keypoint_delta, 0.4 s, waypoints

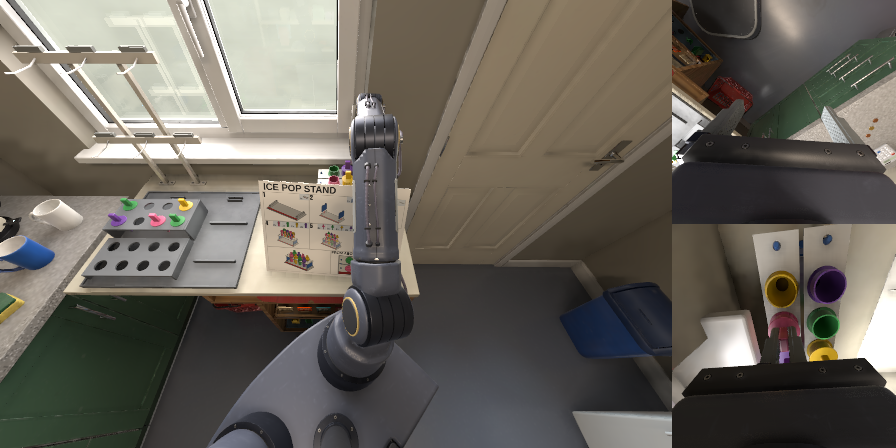R 103 551 707, 0 100 0, -1 0 -100, 11. L -591 367 -137, 0 100 0, -71 0 -70, 110. Base. Head -45 53. Camera 688, 0 80 61, 100 0 0

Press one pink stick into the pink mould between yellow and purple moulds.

R501500500500500516500500482 L500500500 B500500500 E501500
